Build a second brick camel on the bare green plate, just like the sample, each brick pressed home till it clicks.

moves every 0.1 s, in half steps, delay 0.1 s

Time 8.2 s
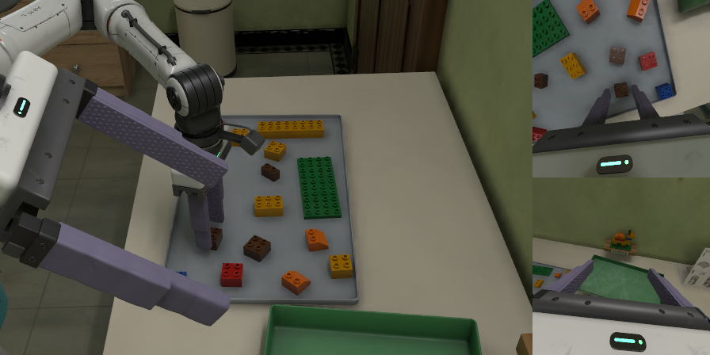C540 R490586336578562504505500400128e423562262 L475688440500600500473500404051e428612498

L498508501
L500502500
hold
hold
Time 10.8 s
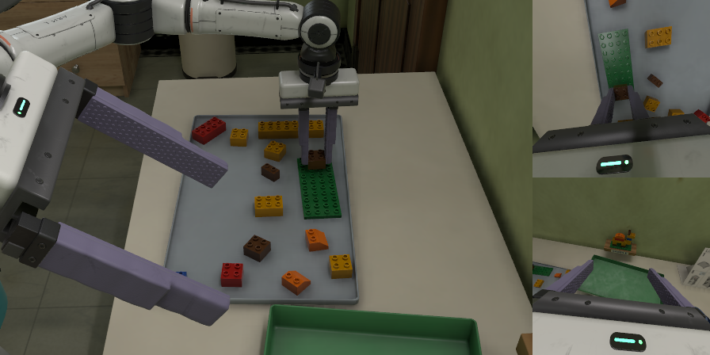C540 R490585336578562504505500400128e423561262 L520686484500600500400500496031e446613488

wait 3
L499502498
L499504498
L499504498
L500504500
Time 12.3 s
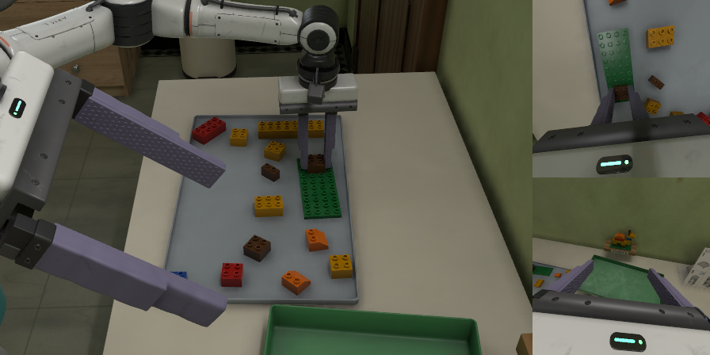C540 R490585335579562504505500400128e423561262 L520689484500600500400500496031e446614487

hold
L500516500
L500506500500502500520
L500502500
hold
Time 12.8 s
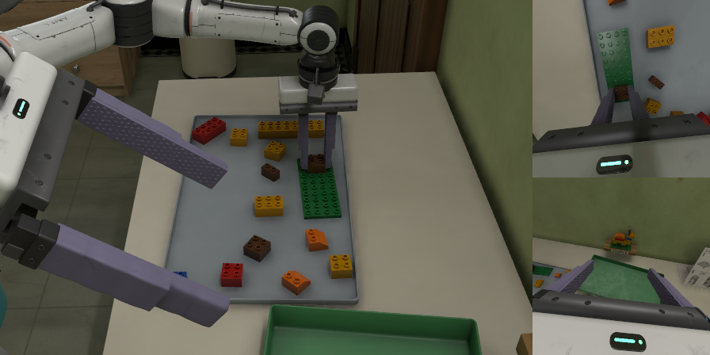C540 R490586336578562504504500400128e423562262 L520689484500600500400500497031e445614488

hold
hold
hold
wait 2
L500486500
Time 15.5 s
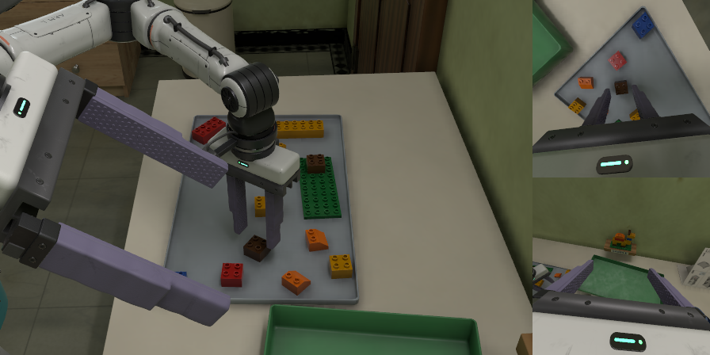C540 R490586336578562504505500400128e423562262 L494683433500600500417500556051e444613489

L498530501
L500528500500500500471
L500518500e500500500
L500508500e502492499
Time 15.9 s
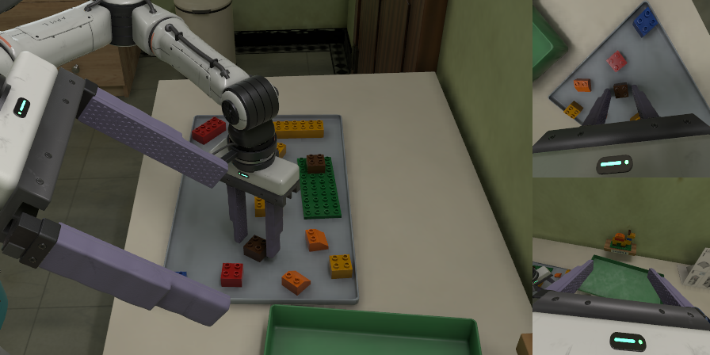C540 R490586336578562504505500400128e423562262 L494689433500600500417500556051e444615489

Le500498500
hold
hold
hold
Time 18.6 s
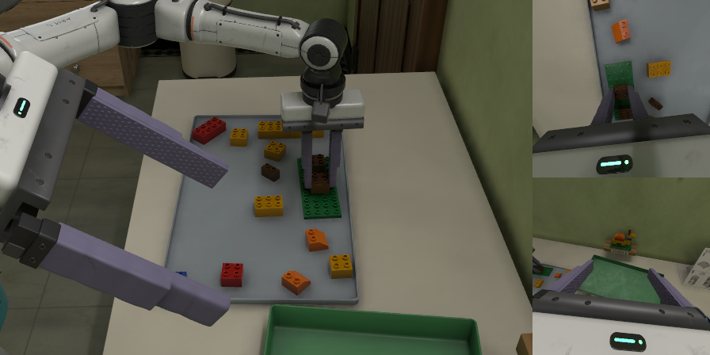C540 R490586336578562504505500400128e423562262 L521687468500600500400500497031e448613486

hold
L500502500
L500504500
L500504500
L500504500
L500504500
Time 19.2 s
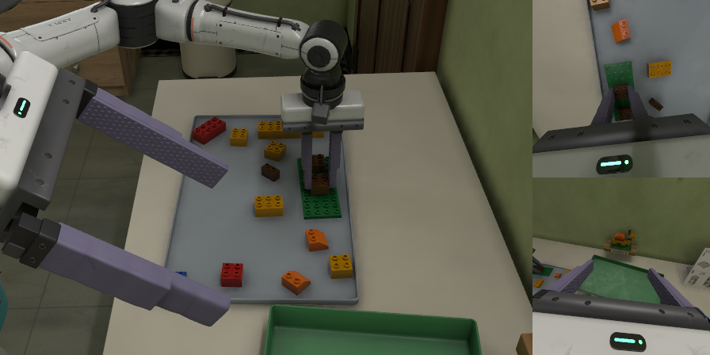C540 R490586336578562504505500400128e423562262 L521687468500600500400500497031e448614486

L500506500
L500510500
L500516500
L498522501
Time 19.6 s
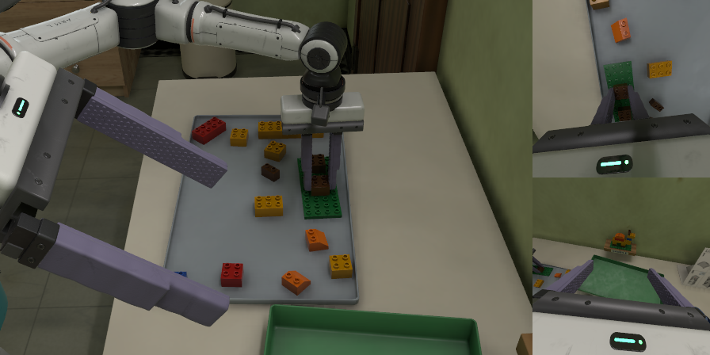C540 R490585336578562504505500400128e423562262 L521688468500600500400500497031e448614486

L498526501
L498526501
hold
hold
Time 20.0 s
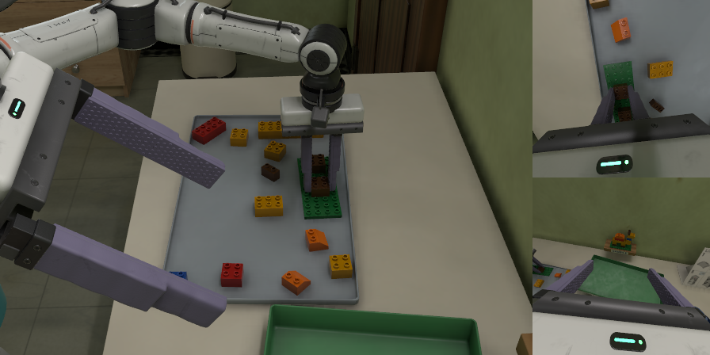C540 R490585335579562504505500400128e423562262 L521689468501600500400501496031e448614485

L498516501
L498506501501500502520
L498502501
hold
L500500500
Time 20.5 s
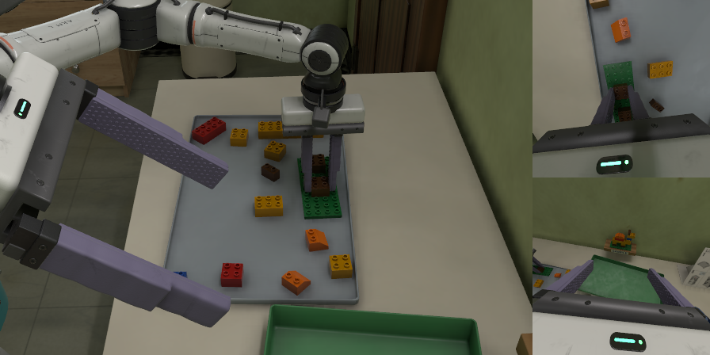C540 R491586336578562504504500400128e423562262 L521689468500600500400500497031e448614485

hold
hold
hold
hold
L500488500
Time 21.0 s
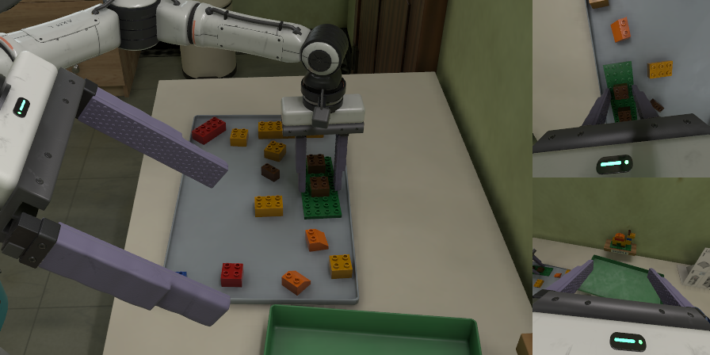C540 R490585336578562504505500400128e423562262 L521689468500600500400500496051e448614485

L499472496500496500500
L502460479500480500500
L505458459500460500500
L507470442500444500500e517488485
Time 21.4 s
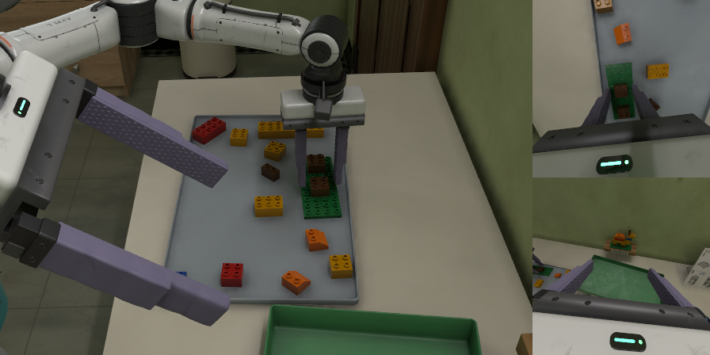C540 R490585336578562504505500400128e423562262 L521683466500600500401500490051e448613485

L507486436500436500500e523492479
L509496433500434500500e525494477
L509500433500432500500
L509500433500432500500
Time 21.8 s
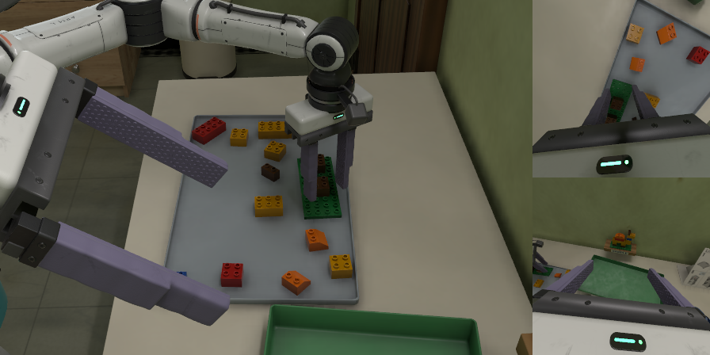C540 R490586336578562504505500400128e423561262 L522679453500600500415500447051e453611481

L509502433498432501500
L509504433498432501500
L509504433500432500500
L507506436500434500500
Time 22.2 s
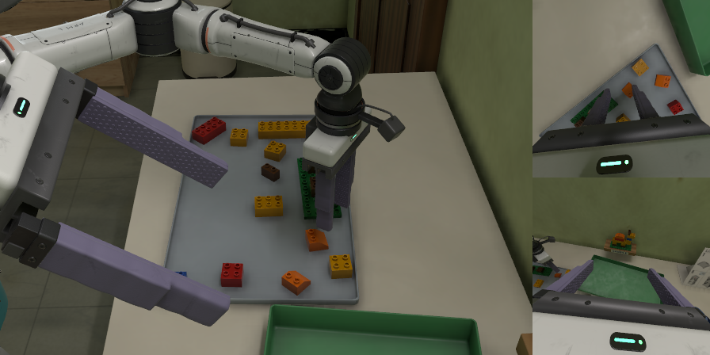C540 R490585336578562504504500400128e423562262 L524679438500600500453500412051e459612474

L506508440500438500500e522502467
L505512451499450498500e518498474
Re494498500 L505514465499464498500
L504514482500480500500
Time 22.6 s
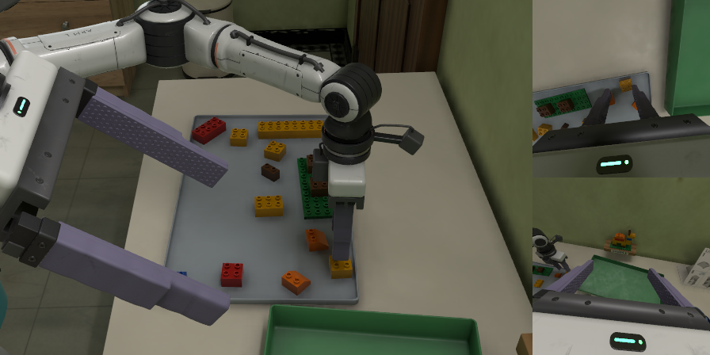C540 R490586336578562504504500400128e423562262 L526681425500600500496500400051e464612467

L501510496
L500508500
L500504500
L500502500
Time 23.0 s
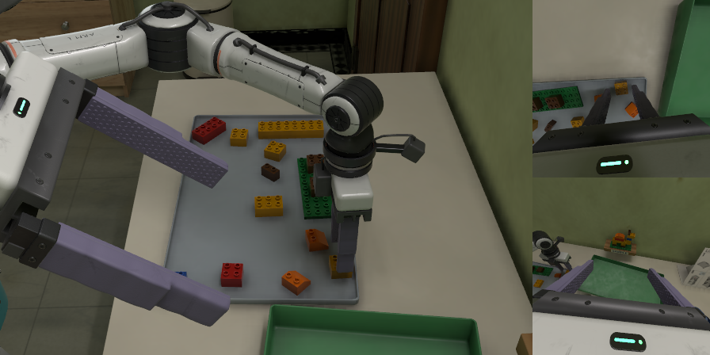C540 R490586336578562503504500400128e422561262 L526684423500600500505500400051e464613465

hold
hold
hold
L500512500
L498524501
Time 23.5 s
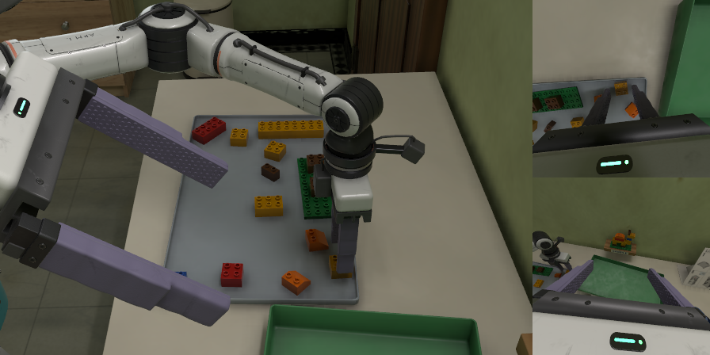C540 R490586336578562504505500400128e422561262 L526684423500600500505500400051e464613466

L498528501
L500526500500500500471
L500520500
L500510500
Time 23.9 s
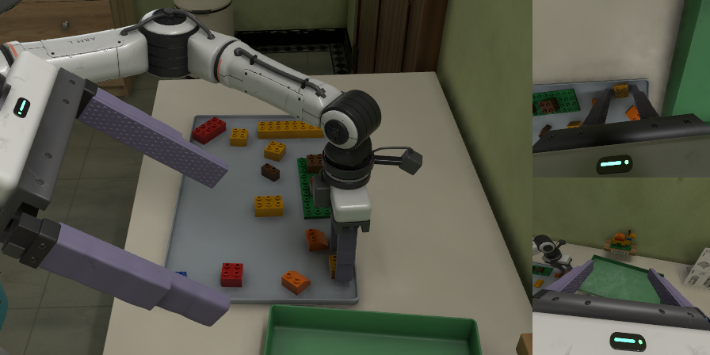C540 R490585336578562504505500400128e422561262 L526689423500600500505500400051e464616465

hold
hold
hold
hold
L500486500
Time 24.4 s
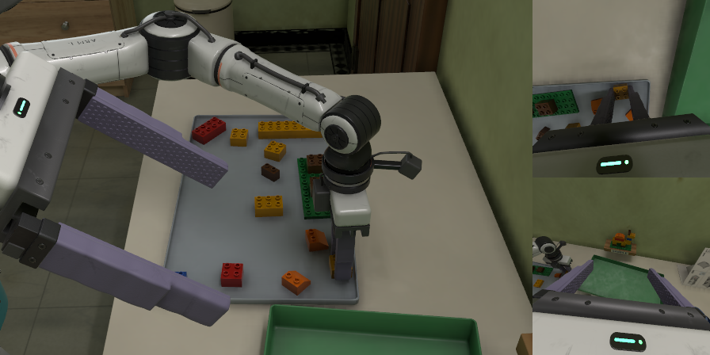C540 R490585336578562504505500400128e422561262 L526691423500600500505500400031e464616465

L499472504500498500500
L498456521500484500500
L496450545500466500500
L494462568498450501500
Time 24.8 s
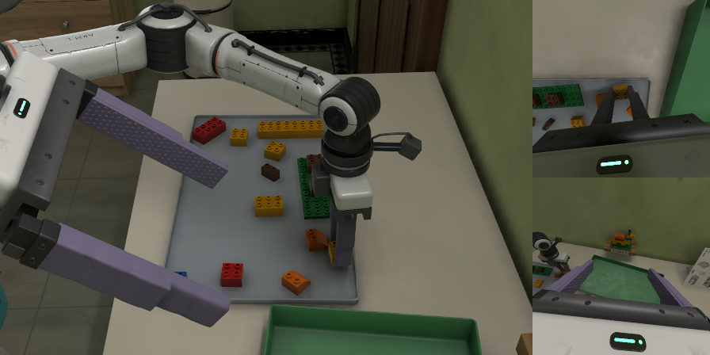C540 R490586336578562504505500400128e422561262 L525683426500600500513500401031e464614467

L492478585498438501500
L490488592500434500500
L490492592502434499500
L492492591501434502500e470492533
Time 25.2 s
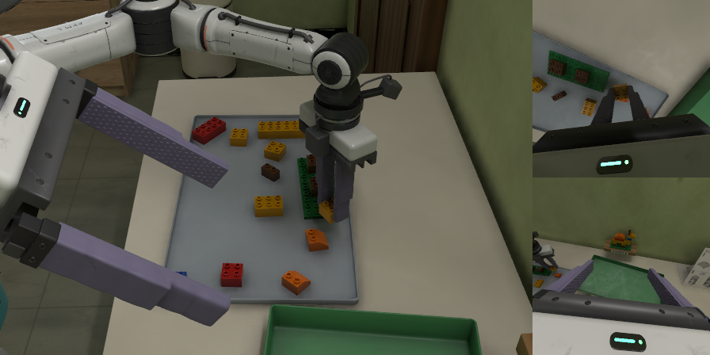C540 R490586336578562504505500400128e422561262 L524679445500600500557500418031e457612477

L492492591501432502500e472490528
L492492591502432499500e471492529
L490494592502434499500
L490496592500434500500
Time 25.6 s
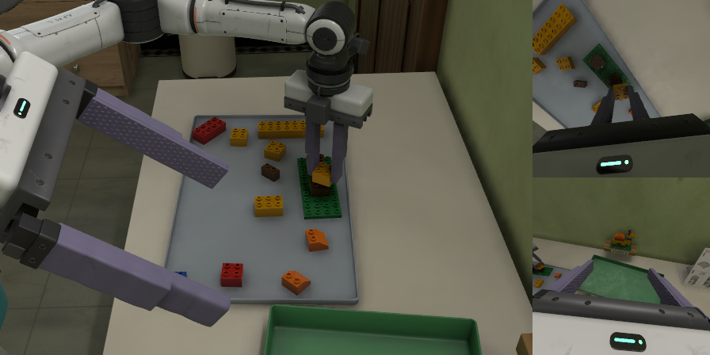C540 R490586336578562504505500400128e422561262 L522677465500600500590500457031e450611484

L491500588500436500500
L494512570502448499500
L496524547502466499500
L498526523502484499500
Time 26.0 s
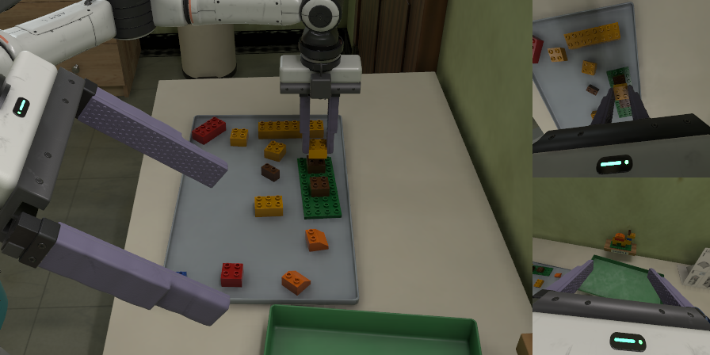C540 R490585336578562504505500400128e422561262 L521678482500600500600500499031e446611487

L500518508
L500510500500500500500
L500506500
hold
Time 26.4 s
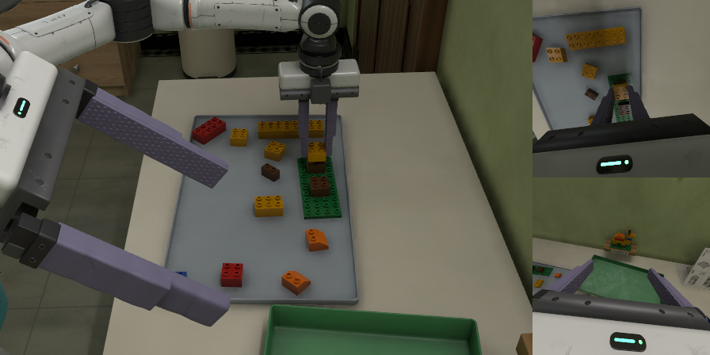C540 R490585336578562504505500400128e422561262 L520682484500600500600500503031e445612488

hold
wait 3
L500500500500498500500
L500502500
L500504500
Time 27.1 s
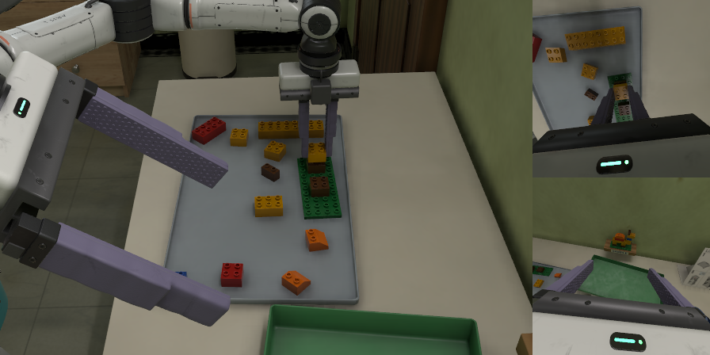C540 R490586336578562504505500400128e422561262 L520682484500600500600500503031e445613488

L500506500
L498506501
L498506501
L501510502
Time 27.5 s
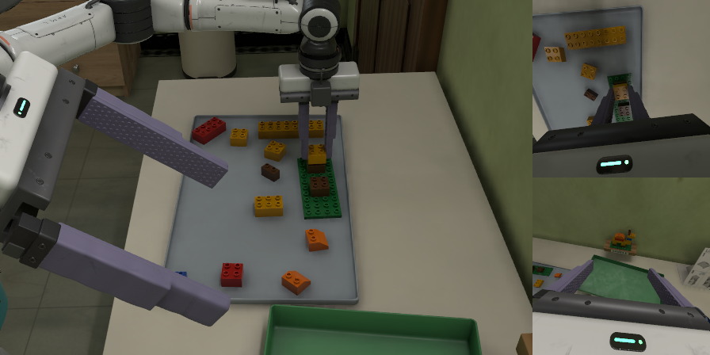C540 R490586336578562504505500400128e422561262 L520683484500600500600500504031e445613488

L501518502
L501524502
L501532502
L501534502
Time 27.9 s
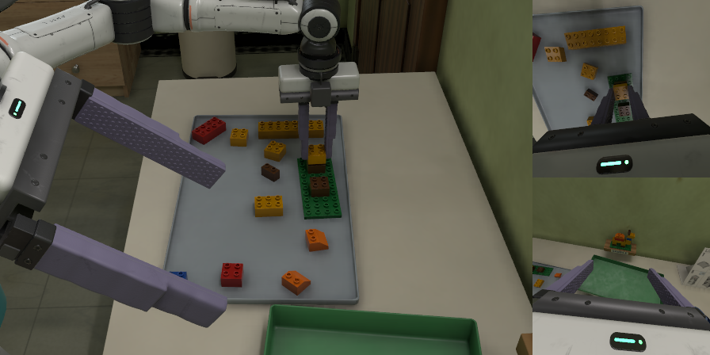C540 R490585335579562504505500400128e422561262 L520683484500600501600500504031e446613487

hold
L499536502
hold
hold
L501522502
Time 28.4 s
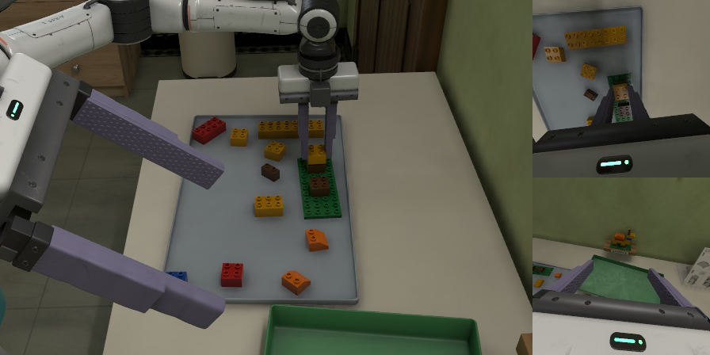C540 R490585335579562504505500400128e422561262 L520683484501600501600499504031e446613488

L501512502
L501508502
hold
hold
hold
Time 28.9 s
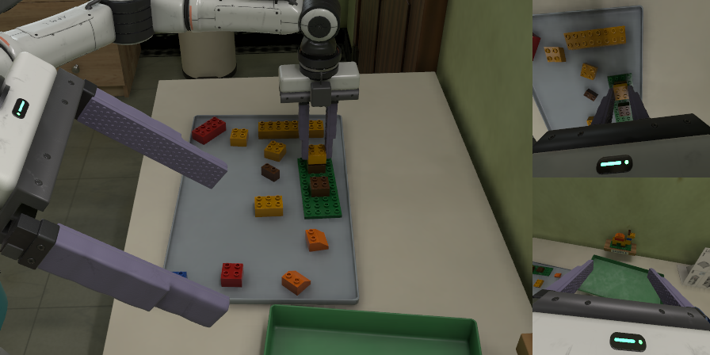C540 R490585336578562504504500400128e422561262 L520683484500600500600500504031e445613488

L498502501
L498498501
L500494500
hold
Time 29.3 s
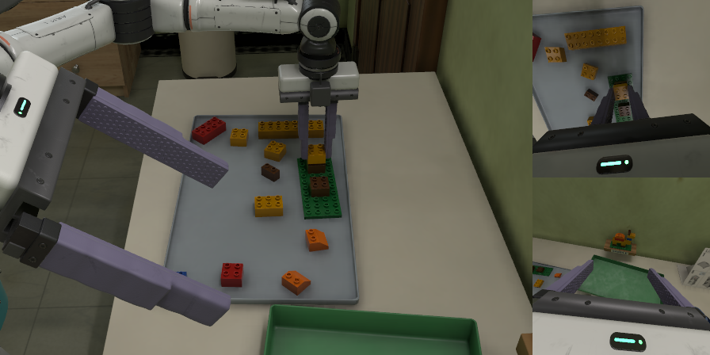C540 R490585336578562504505500400128e422561262 L520683484500600500600500504031e445613488

L500496500
hold
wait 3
L500502500
L501504502
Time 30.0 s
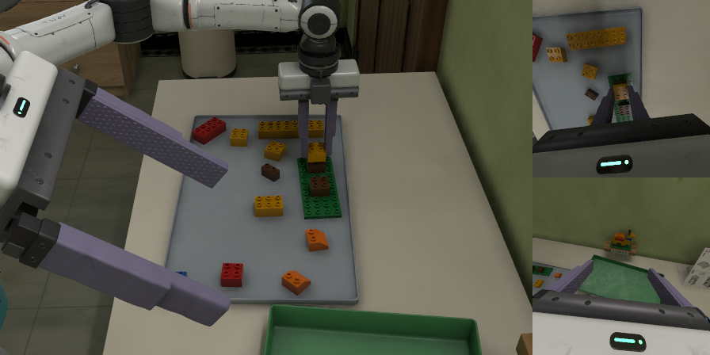C540 R490585336578562504505500400128e422561262 L520682484500600500600500504031e445613488

L501504502
L500504500
L500506500
L500508500
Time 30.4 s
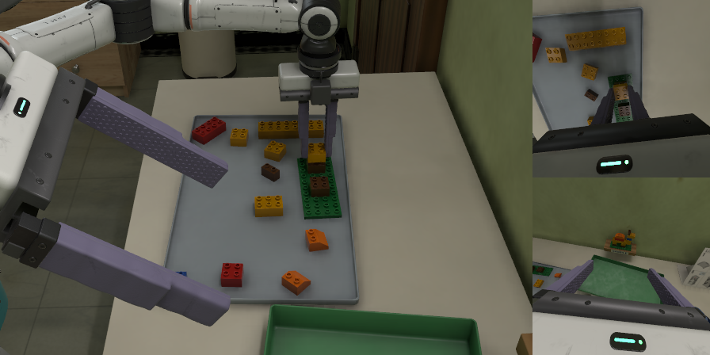C540 R490585336578562504505500400128e422561262 L520683484500600500600500504031e445613488

L500510500
L500516500e502496499
L500522500
L500524500
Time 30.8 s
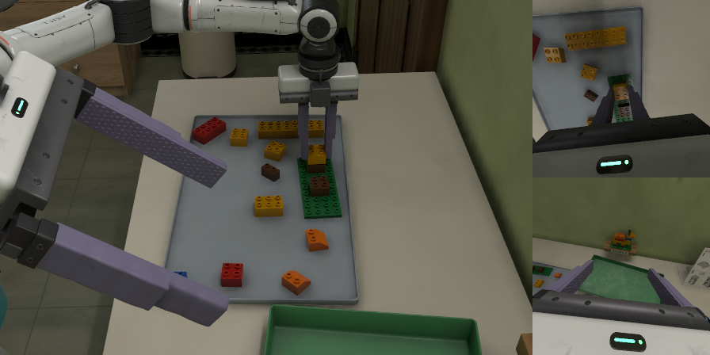C540 R490585336578562504505500400128e422561262 L520684484500600500600500504031e445613488

L500526500
hold
L500528500
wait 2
L500516500
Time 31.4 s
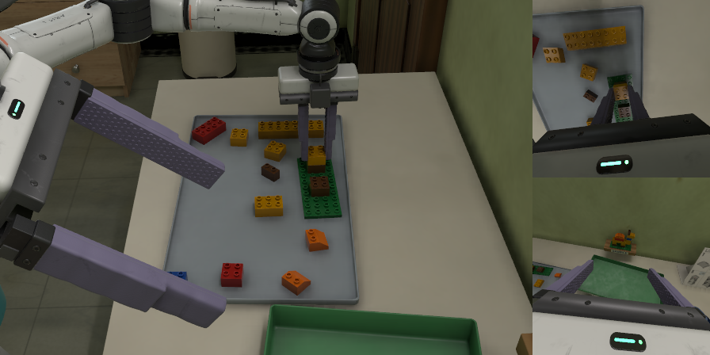C540 R490585335579562504505500400128e422561262 L520684484500600500600500504031e446613488

L500506500500500500520
L500502500
hold
hold
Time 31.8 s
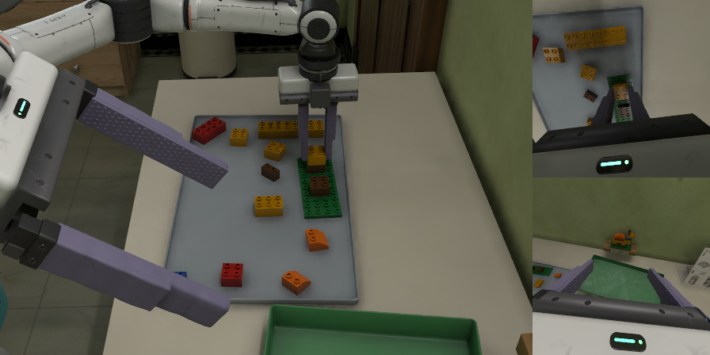C540 R490586336578562504504500400128e422561262 L520684484500600500600500504031e445613488

hold
hold
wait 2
L500484500
L494468502500504500500
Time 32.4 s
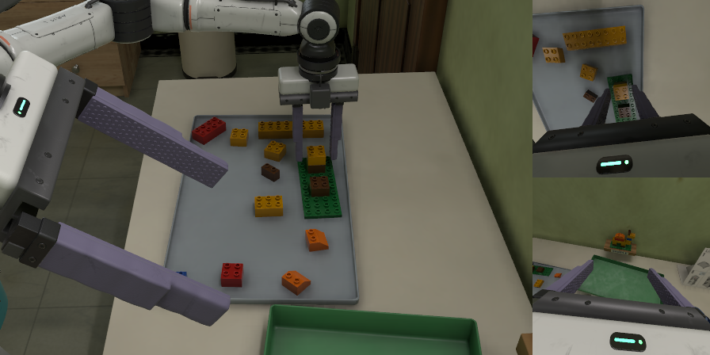C540 R490585336578562504505500400128e422561262 L520684484500600500600500504051e445613488

L475458515500520500500
L453460532500538500500
L432482546500554500500
L424510550501560502500
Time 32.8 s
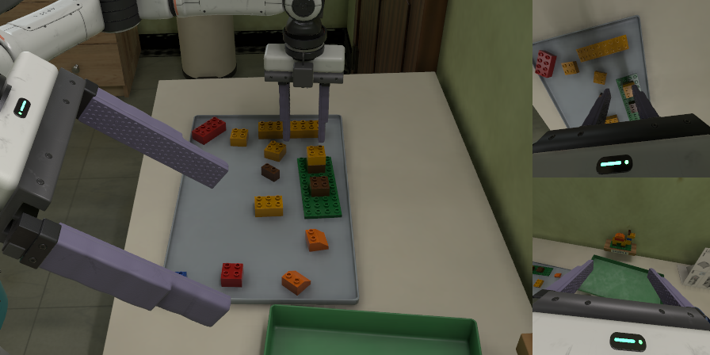C540 R490585336578562504505500400128e422561262 L513676489501600500599499483051e439610492

L442530539499546502500
L466538522499528502500
L484532511501512502500
L497518503
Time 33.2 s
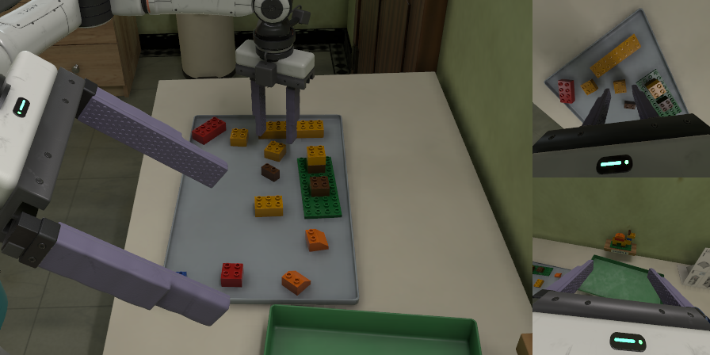C540 R490585336578562504505500400128e422561262 L502682496500600500589500455051e428611498

L500508500500500500500
L500504500
hold
hold
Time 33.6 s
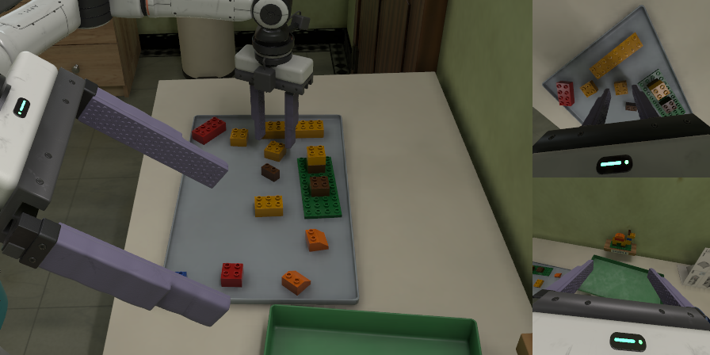C540 R490585336578562504505500400128e422561262 L502684496500600500589500454051e427611499

L500512500
L500524500
L500530500
L500528500500500500471
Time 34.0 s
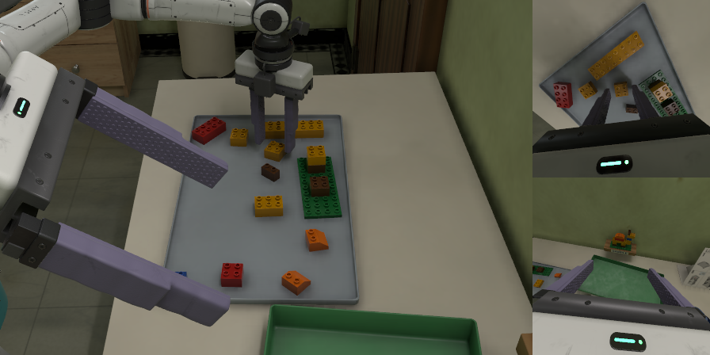C540 R490585336578562504505500400128e422561262 L502687497500600500589500454051e427612499

L500518500
L500508500
hold
hold
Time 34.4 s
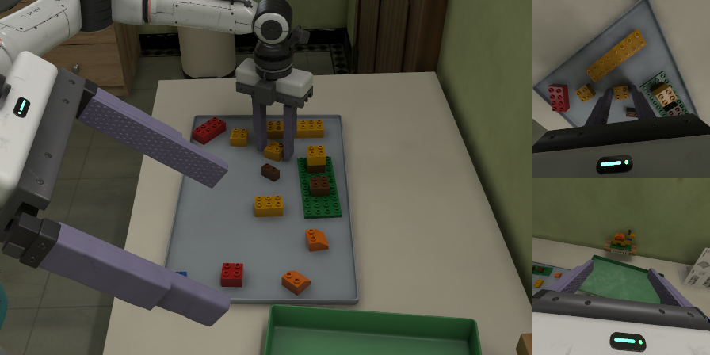C540 R490585336578562504505500400128e422561262 L502691496500600500589500454034e428613498

hold
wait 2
L500486500
L501468498500498500500
L508444490500494500500
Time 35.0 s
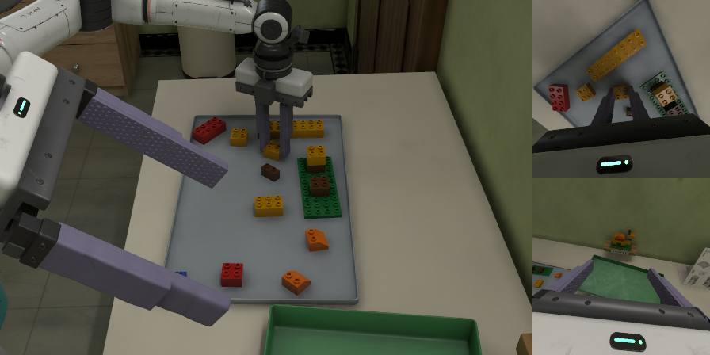C540 R490586336578562504505500400128e422561262 L502689497500600500589500454031e428613498

L516428477500488500500
L530432457500478500500
Re500500500 L540448441500470500500e544486480
L544472434501466502500e551488474
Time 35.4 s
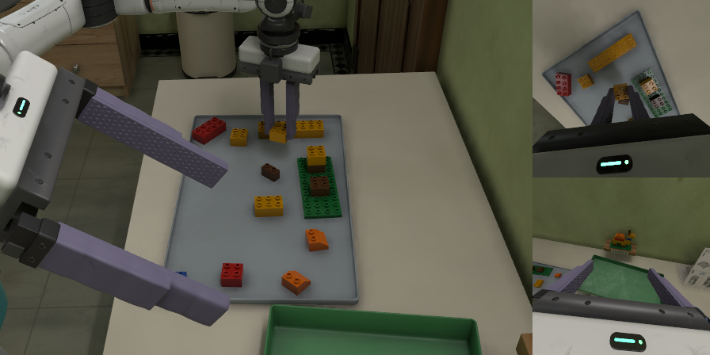C540 R490585336578562504504500400128e422561262 L506676491500600500593500463031e431611497

L546492432500464500500
L548508431500464500500
L546518434500466500500
L534534449499474498500
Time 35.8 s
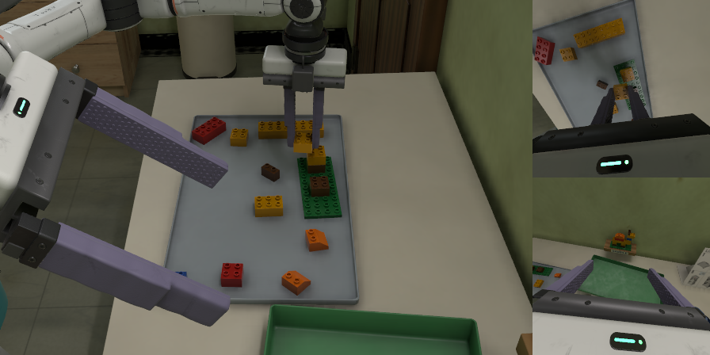C540 R490585336578562503504500400128e422561262 L515673476499600500599501490031e442609490

L523544469499484498500
L509538487499492498500
L503524495
L500510500
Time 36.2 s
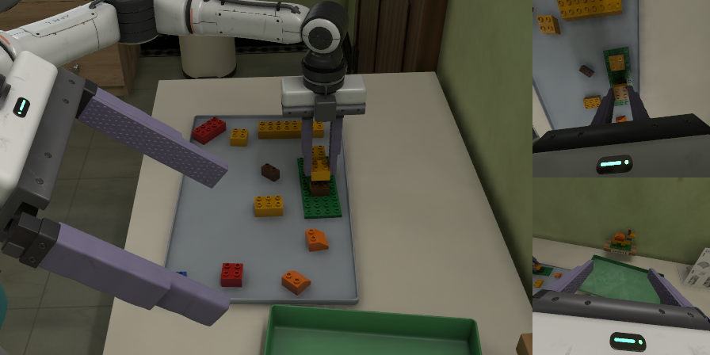C540 R490586336578562504505500400128e422561262 L521681468500600500600500504031e448612486

L500504500
hold
hold
hold
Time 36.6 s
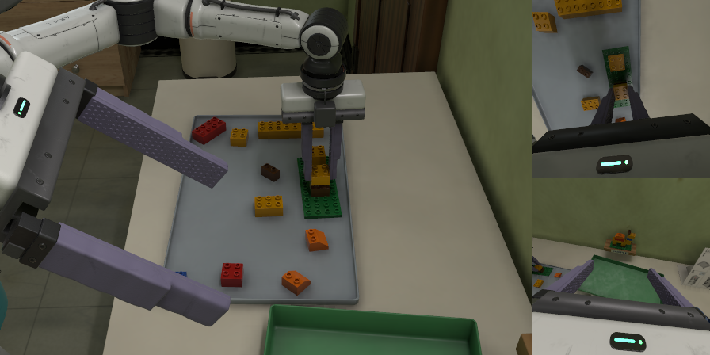C540 R490586336578562504505500400128e422561262 L521682468500600500600500504031e448613486

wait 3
L500502500
L500504500
L500506500
L500506500
L500506500
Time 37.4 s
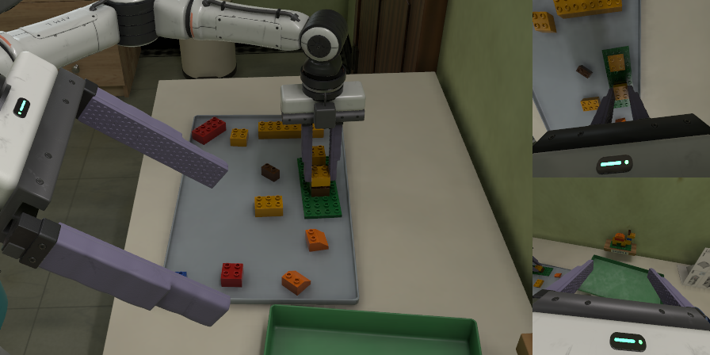C540 R490586336578562504505500400128e422561262 L521683468500600500600500504031e448613486

L500510500
L500516500
L500522500
L500526500
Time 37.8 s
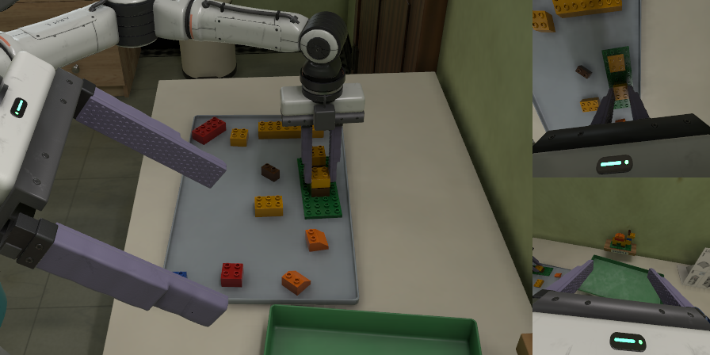C540 R490585336578562504505500400128e422561262 L521684468501600500600499504031e448614486

L498526501
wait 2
L498516501
L498506501501502502520
L500502500
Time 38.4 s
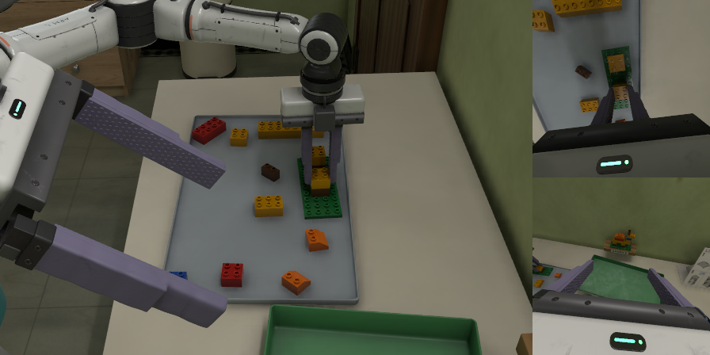C540 R490586335578562504505500400128e422561262 L521684468501600500600499504031e448614486

hold
hold
hold
hold
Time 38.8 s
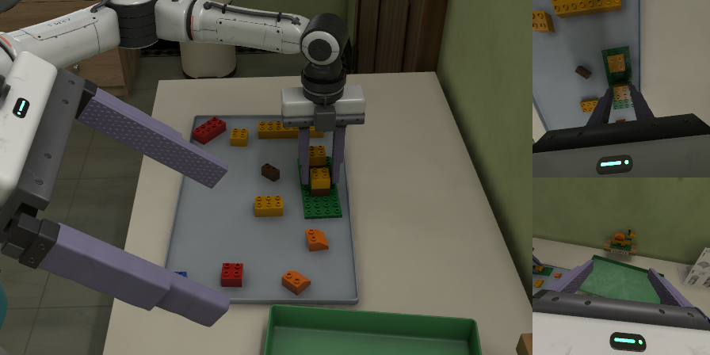C540 R490585336578562504504500400128e422561262 L521684468500600500600500503050e448614486

L500498500
hold
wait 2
L500486500
L499470502500502500500e499486502
